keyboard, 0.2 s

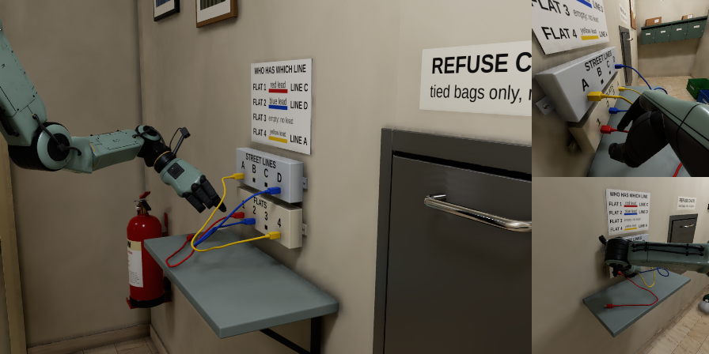R -127 314 1326, 61 74 26, 37 2 -93, 15, tips 20 33 149, 20 80 150, 8 52 89, -13 49 80. Camera 434, 0 18 98, 100 0 0

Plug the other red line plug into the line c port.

> a50 w14 k1 q4 x1
